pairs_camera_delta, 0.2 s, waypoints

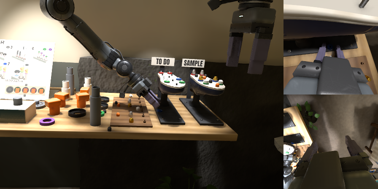R 240 -71 522, -6 96 27, 8 28 -96, 94. L 66 39 969, 69 72 6, -18 25 -95, 32. Base. Camera 345, 6 -96 -27

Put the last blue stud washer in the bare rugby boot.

R: position x=+0 y=+0 z=+0 | L: position x=+14 y=+14 z=+1 rotation rx=+0.1 ry=-0.8 rz=+0.0 | base forward=+0 left=+0 turn_left=+0.0
